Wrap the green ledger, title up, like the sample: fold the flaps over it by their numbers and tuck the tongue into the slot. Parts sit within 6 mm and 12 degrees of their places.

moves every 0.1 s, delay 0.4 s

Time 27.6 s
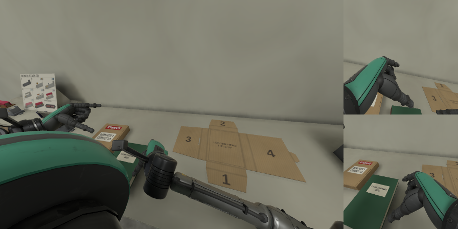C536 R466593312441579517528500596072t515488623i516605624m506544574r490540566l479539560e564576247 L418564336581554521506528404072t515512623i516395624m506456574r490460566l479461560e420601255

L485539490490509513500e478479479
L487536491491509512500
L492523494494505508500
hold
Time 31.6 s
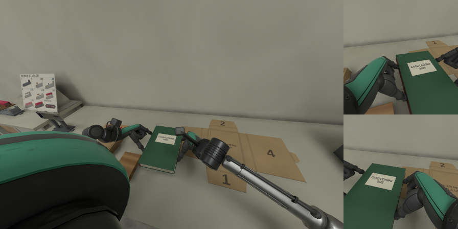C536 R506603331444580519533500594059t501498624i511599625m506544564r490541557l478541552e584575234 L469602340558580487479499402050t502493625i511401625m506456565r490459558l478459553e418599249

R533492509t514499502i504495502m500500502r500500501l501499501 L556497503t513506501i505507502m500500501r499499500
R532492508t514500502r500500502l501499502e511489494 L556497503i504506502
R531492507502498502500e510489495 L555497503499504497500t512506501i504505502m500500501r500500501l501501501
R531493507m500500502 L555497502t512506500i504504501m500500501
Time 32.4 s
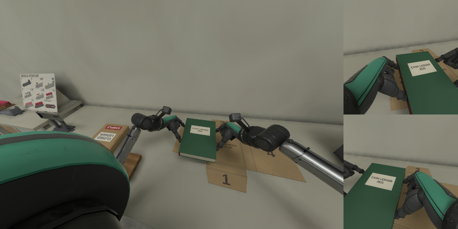C536 R546601338444580520534500594058t500499624i510600625m506545565r490542558l479541553e597567225 L509600349559580486478500403051t502495625i511401625m506455564r490458557l478459552e431605274

R526493504m500499501 L549498496t511503501i504503501r500500499l500500499
R521493503t514500502 L545498495t511505501i504501501m500500501r500501501l500500501
R508493502t514501502i504495502 L531499494t511506501i504500501m500501502r500501502l501500502
Rt514502502m500500499r500500499l501500499 L517499494t511506500i504499500m500501503r500501503l501501503
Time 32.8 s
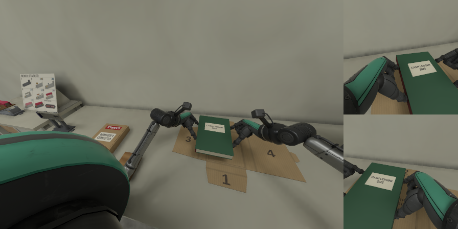C536 R563601340444580520535500594058t501499624i510600625m506545566r490542559l478541553e599565223 L526599352558580487477500403053t503497625i511403626m506455565r490458558l478459552e441605283

Lt511504501i504502501
Rt514500502i504495502 Lt511499501i504507502r500500501l500500501
R485497502t514499502i504497502 L508502494499503497500i504506502m500499498r500499498l500499498
R485506501498498502500t514498502i504498501m500500501r500499502l500499501 L509512493497504497500m500500497
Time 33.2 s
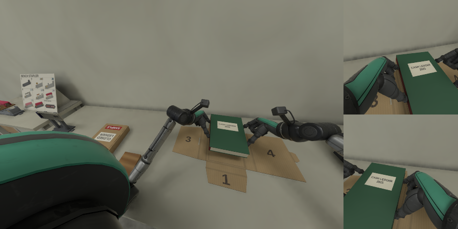C536 R575600340444580521535500594058t501499624i511600625m506544567r490542559l478541554e600565222 L537599352558580486476500403055t503499625i511402625m506456566r490458559l478459553e448605286

R485515500496498501500t514497502m500500503l500499502 L509523493495504497500t511499502i504505502m500500497r500499497
R484518500495498501500r500499503l500499503 L508527493494504497500t511501501i504503501m500500499
R484517500496498501500t514499502i504497502e495502507 L508525493494504497500t511502501i504502501m500500501r499500500
R484514500498498501500t514504502i505493502m500500499r500501500l501500500e495501506 L509521493495504497500r500501501l500500501
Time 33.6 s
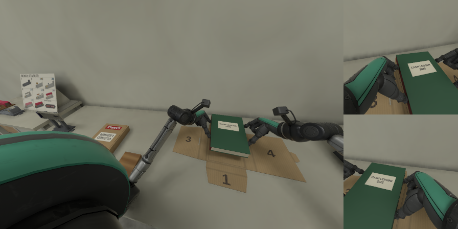C536 R575601340444580521535500594058t501499624i511600625m506544566r490542558l479541553e600565222 L538599352559580485476500403056t503500624i511403626m506456567r490458559l478459554e448605286

R485512501499498501500t514506503i505491503m500500497r500501497l500501498 L509518493497503497500t511501501
R485508502500497502500i505489503 L509513493t511503501i504501501m500500501r500500501
R484508502t514503503i504492503m500500497l500501498 L508512493t511504501i504500501m500500502r500500502l501501501
R485505503t514501502i504493502m500501498r499501498l500501498 L508509493m500500503l501501502
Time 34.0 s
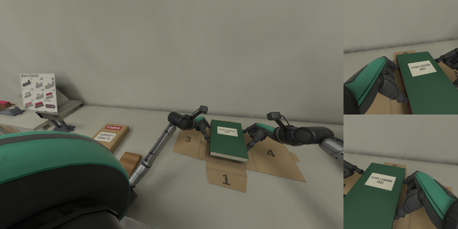C536 R575610339445582516537507593059t501498624i511600625m506544569r490541562l479540556e599566223 L538610351559578479474493404055t503500624i511403625m506456565r490458558l478459552e447606283

R485503503 L509507493t512506501i505500501m500500503r500501503l501501502
R485501503t514502502i505491503 L509504494t512505500l500500502
R484500501t514502502i505492502 L508503493t512502501i505504502r500500501l500500501
R483500498t514500502i505494502 L507503490t511497502i504508503m500500498r500499498l500500499
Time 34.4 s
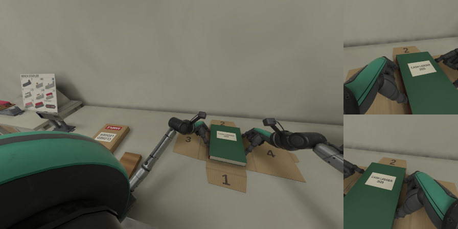C536 R575615339446583515537508593058t501500624i510601625m506544565r490542559l478541553e597568224 L538616351560577478474492404055t503499625i511401625m506456567r490458560l478460554e446607281

R482500494t514498502i505496502m500500502r500499501l501499501 L506502486m500500497l501499498
R480500487i504497501m500499503r500499502l501499502 L505502479t511498502i504507502r500500497
R480499483t513498501i504498501m500499503r500499503 L504502475t512499502i505506502m500500497r500499498l500499498
R481499488t513500502i504495502 L506502480
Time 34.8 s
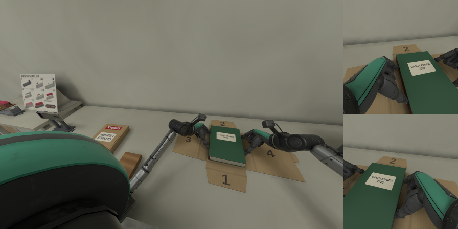C536 R575616339446583515537508593058t501499624i511600625m506545565r490543557l478542552e597568224 L538617351560577478474492404058t503501624i511400625m506456569r490459562l478460556e446607280

Rt513504502i505492502m500500499r500500499 L508502488t512500501i504506502m500500499
Rt513503502m500501498r500501498l500501498 Lt512502501i504504502m500500501r500501500
Ri505492502m500500497 Lt512503501i504503502m500500502r500501501l501501501
R486500502t513502502m500500498 L508502494t512503501m500500503r500501502
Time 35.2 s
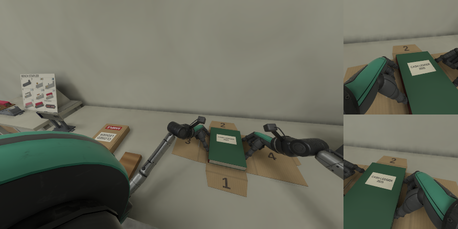C536 R574617333446583515537508593058t502498624i511600625m506544567r490541560l479541554e600569218 L537617345560577478474493404058t503501624i511400625m506456566r490458559l479459553e443608276

R491500500500497501500t513500502i505495502m500500502r500499501l501499501 L503503496t512504501i504501501m500500504l500500502
R496500499499497499500t512495501i504499501m500500506r500499505l501498503 L497503497t512507500i504499500m500500506r500500502l500500502
R500498498499498497500t512493500i504502500m500500506r500499504l501498506 L493501499t511508500i504498500m500500506r500500502l501502503
R504493497499499495500t511492499i503503500m500500506 L490495501t510507499i503497499l501502504
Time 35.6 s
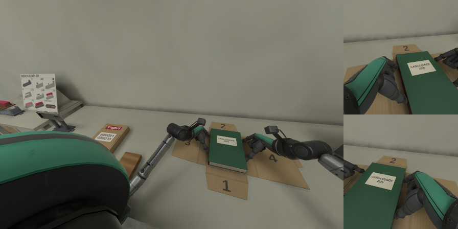C536 R574617333446583515537507593059t502499624i511601624m506544565r490542558l478541553e600569218 L536617345560577477474492404058t503501624i511400625m506456566r490458559l479459553e443608276

R506479497498500493500t511493499i503503500m500500504r500500502l500500504 L488482503t508505499i502496499r500500502
R507468497497500492500t509494499i501501500r500500502l500500502 L487471503i501497499r500500502
R504466496498500492500t504497499r500500502e509479501 L491470504t500501500
R497472493500499492500t499501500m500500501r500500502e509482496 L497477505501501502500t499500500r500500502l500499501
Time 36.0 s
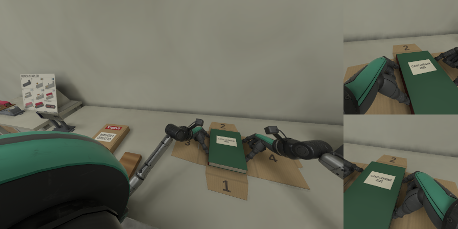C536 R574617332448585513535507593062t509495624i514601625m506544571r490541562l479539557e601568218 L534618344561576476472492404064t511507624i514400625m506456573r490459562l479461556e440607275

R485478482504498491500t497502501 L504484510504503504500
R473484471509497490500t497502501r500499501 L509488515507505506500t499499500
R465489464512496491500r500499501 L512492518508506507500r500501501
R464493465512495493500 L512495518508506507500
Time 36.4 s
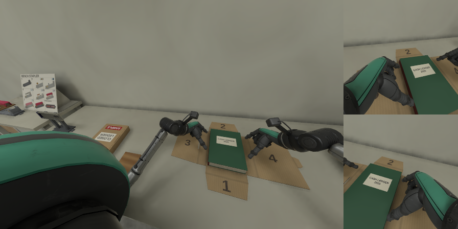C536 R577606330458590511536506593070t519489623i515603625m506544574r490541564l479539559e604561218 L531607346561576476472492404067t516510624i515401626m506456574r490459564l479462559e440606280

R476496477507497496500 L508498512505504505500
hold
R499500500500499500500
hold
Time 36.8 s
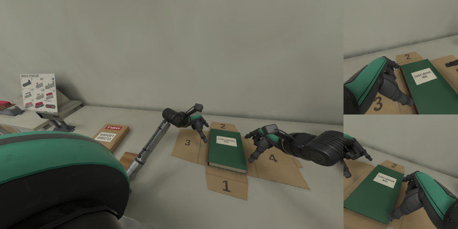C536 R566600319470593521532489594068t515491624i515603625m506544574r490540566l479539560e608562206 L534603352552583479466498406066t515509624i515401626m506456574r490459565l479461560e444603290

hold
hold
hold
R500499499 L501499499
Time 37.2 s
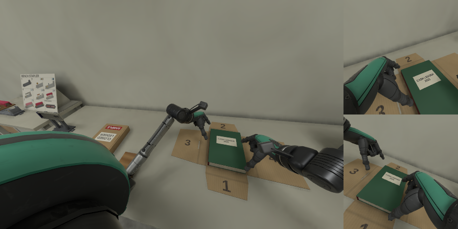C536 R562599315472593524530484594068t515491624i515603625m506544574r490540566l479539560e608563204 L535603354549585480463500407066t515509624i515401626m506456574r490460566l479461560e444602292

hold
hold
L500500499
hold
Rt500501500 Lt500499500i500498499
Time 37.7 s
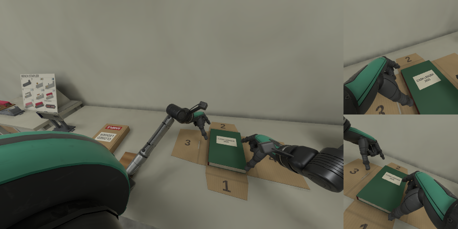C536 R562599315472593524529484594068t515491624i515603625m506544574r490540566l479539560e608562204 L535603354549585481464500407066t515509624i515401626m506456574r490460566l479461560e444602292

R488501492501501498500t500507501i500494501 L504502498500499499500t500491501i500503500
R470503480503501495500t500512500i500489501e498508497 L510506495499497498500t500487500i500508499
R459505472504501494500t500512498i500487499e496513497 L514509492499496497500t500486496
R459507472504501494500t500510494i500489494e494516498 L514509492499496497500t500490493i500504498
R465509476504501495500t500507498i500493499e493516499 L513509494500497498500i500503495
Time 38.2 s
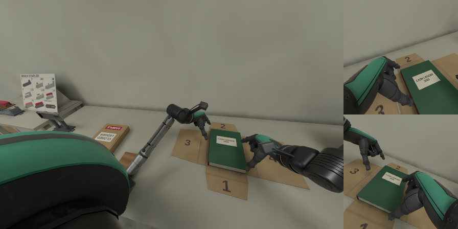C536 R561599314473593525530484594065t515493624i515602625m506544574r490540566l479539560e608563204 L536603354550585481464500407062t515507624i515403626m506456574r490460566l479461560e445602291

R473511480503500496500t501517500i501483500m500500497r500501498l500500498 L511509495500497499500t500498498i500504495
R482514484t500500498i500499496m500499500r500501500l501500500 L510510496500498499500t500495501i500508497m500500499l500500499
R489516488500500499500t500502499i500499499m500499500 L509510497t500500499i500501496m500500501l500501500
R495520491t500509501i500492498m500500499r500500499l500500499 L507510497
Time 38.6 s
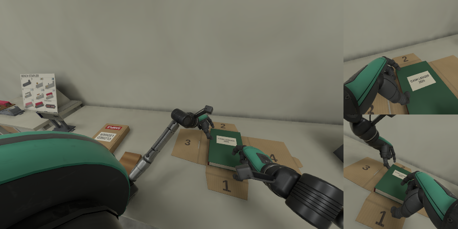C536 R546602304481593531530476592043t516507621i515586622m506544574r490540566l479539560e606569203 L542607351554582482469500405043t515492619i515411624m506456574r490460566l479461560e448605288

R497523492t499495498i499504497m500501501r500499501l500500501 L506510498t498503498m500500501l500500501
R499523494t500500498i500500499m500501500r500499500l500500501 L504509499t499501499
R499518497t501507496i501495498m500500498r500500498l500500499 L502508499t500501500
R500515499t500495497i500505499m500500501r500501500l501500500 L500507499
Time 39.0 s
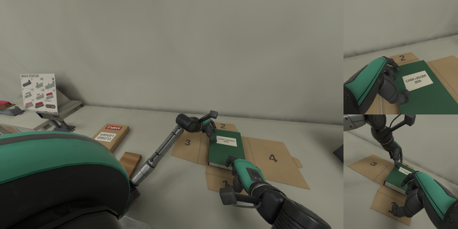C536 R541608299483593532529474592036t516512621i516582621m506543574r490541566l479539559e604572202 L545611350555582483470500405038t515490618i516416620m506456574r490460566l479461559e449605286

R500512500t500501499i500499499m500499500r500501500l500500499 L500506500
R500510500t500506498i501494498m500500498r500500498l500501498 L500506500
R500507501t498495499i499505499m500500501r500500501l500500501 L500507500
R500505501t500492498e501499501 L501508500i499500500
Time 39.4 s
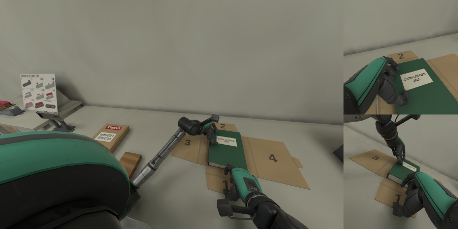C536 R540617297483593532529474592027t516518620i516576620m506544572r490540564l479539559e602577198 L546614349555582483470500404042t515492617i516414618m506456575r490460566l478461560e450606284

Rt500489498l500500502 Lt497500500i499501500
Rt499489499r500500501 Lt497500501
Rt500490500i500501500
Rt498491500 Lt496500501
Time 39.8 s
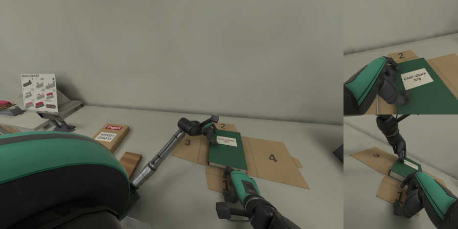C536 R540620298483593532529474592032t515515617i515582618m506543574r490540565l479539559e602578198 L546615350555582483470501405042t517492617i516414618m506456575r490460566l478461560e450606285

R501502502t497492500 L501508499499500501500
R502500506t497492500 L501509500497500501500t495500501i498501501
R503500509t497492501
R504500510 L501510499498499502500t495500500
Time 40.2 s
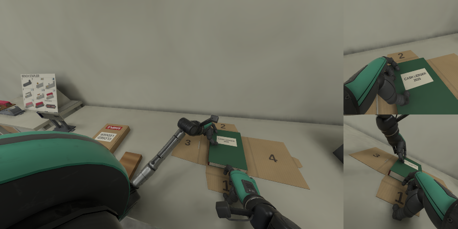C536 R540620298483593532529474592039t516510616i515585618m506543575r490540566l478540560e602577199 L546615350555582483470500405041t517492617i516414618m506456575r490460566l478461560e450606285

R504500508t498498501 Lt495500500
R503500505t498501501 L501511499498500502500
R502498503t499504500 Lt495500500
R501495501t499505500
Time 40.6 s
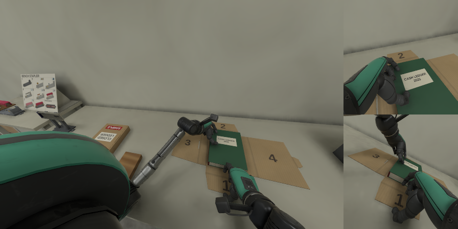C536 R541619300483593531529474592048t514502616i515585618m506543575r490540566l478540560e602577201 L547615350555581482470499405042t516492618i515415618m506456575r490460566l478461560e450606285

R501491501t501505500
R501487502t501505500
R502486504t501505500
R502486506t501505500 Li498500501
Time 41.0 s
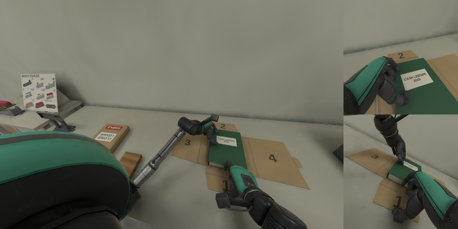C536 R541618301483593531529475592046t513504617i515585618m506543575r490540566l478540560e602577201 L547615350555581482471499404042t515492618i515415618m506456575r490460566l478461560e450606285

R503487508t501506499
R503487510t501506499
R504489512 Li499500501
R504491513t501507498e502493509
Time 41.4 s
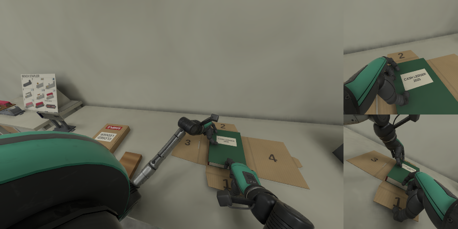C536 R541613301483593531529474592044t514505618i515585618m506543575r490540566l478540560e603575202 L547615350555581482471499404042t515492617i515415618m506456575r490460566l478461560e450606285

R504494512t502508498
hold
Lt495500499
Rt499497501
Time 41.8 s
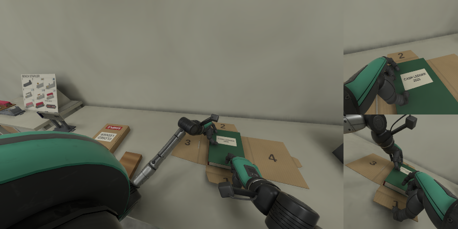C536 R542608304483594531529475592044t514506618i515585618m506543575r490540566l478540560e604573205 L547615350555582482471499404041t515491617i515414618m506456575r490460566l478461560e451606286

Rt499496501
Rt499496501
hold
R501501502 Lt496499500
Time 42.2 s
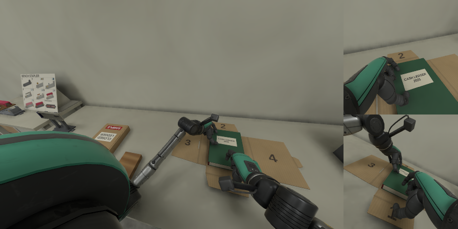C536 R543607305483593532529474592037t516512616i515585618m506543575r490540566l478540560e604572206 L547614350555581482471499404042t515492617i515415618m506456575r490460566l478461560e450606285

Li499499500
hold
Lt496499501
hold
R500499500501500500500 Li498500501
R498496494503500500500
R497498486506499500500
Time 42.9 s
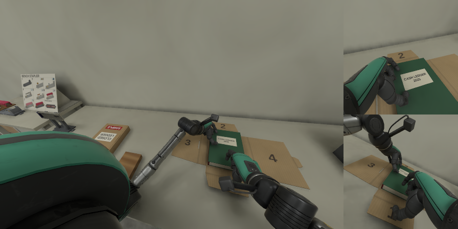C536 R543607306483593532529474592041t515509617i515585618m506543575r490540566l478540560e604572206 L547615350555581482471499404041t515492617i515414618m506456575r490460566l478461560e451606285

R496514479509499500500
R496530478511499501500 Lt496500500i498499501
R497530487511498502500
R500520499509498502500
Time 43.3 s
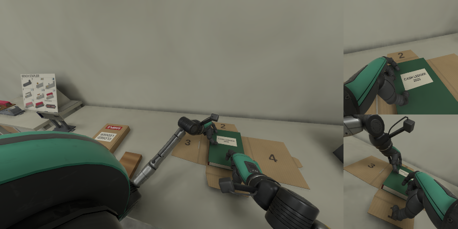C536 R542606304483592534529471591041t515509617i515585618m506543575r490540566l478540560e604573202 L547614350555581481470498404041t515492617i515415618m506456575r490460566l478461560e451606285

R502510508505498501500
R504503511502499501500e501499504
R504497511 Lt497500501
R503493509
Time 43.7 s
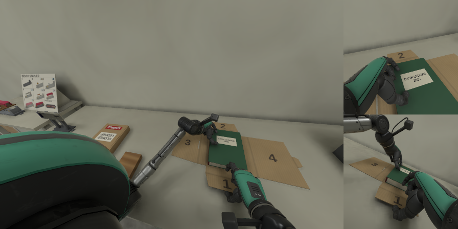C536 R541615298481586547527458587041t515509617i515585618m506543575r490540566l478540560e601579191 L547614350555581482470499404041t515491617i515414618m506456575r490460566l478461560e450606286

R503488509
R504484511 Li498500501
R505480515 Lt497501500
R506477519
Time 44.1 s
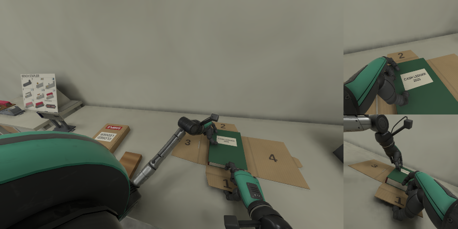C536 R542616301479584550527456586041t515508617i515585618m506543575r490540566l478540560e602579192 L547614350555581482470499404041t515492617i515415618m506456575r490460566l478461560e450606285

R508476524
R509479528t501502500e504486523
R511487532
R511495533
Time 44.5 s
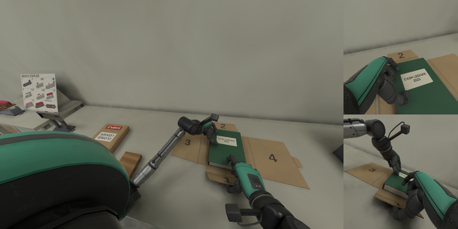C536 R543609305479584550527456586043t515507617i515585618m506543575r490540566l478540560e603576197 L547614350555581482470499405041t515492617i515415618m506456575r490460566l478461560e450606286

R510502530t500502500 Li498499501
R508505526
R507508522
R506509518t499500500
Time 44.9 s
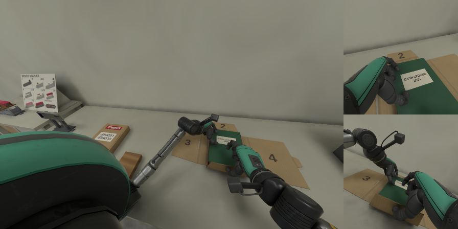C536 R547601317479584550527456586042t516508617i515585618m506543575r490540566l478540560e604572206 L547614350555581482470499404041t515492617i515415618m506456575r490460566l478461560e450606285

R505510515
R505511514
R504511512e497501507
R503510509
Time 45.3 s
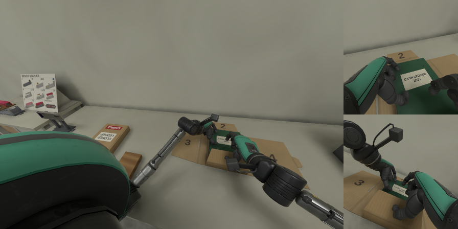C536 R550603326479584549527456586041t516509617i515585618m506543575r490540566l478540560e602572211 L547614350555581482470499404041t515492617i515415618m506456575r490460566l478461560e450606285

R502507505
Rt498500500 Li499499501
Lt498501500
Rt498499500
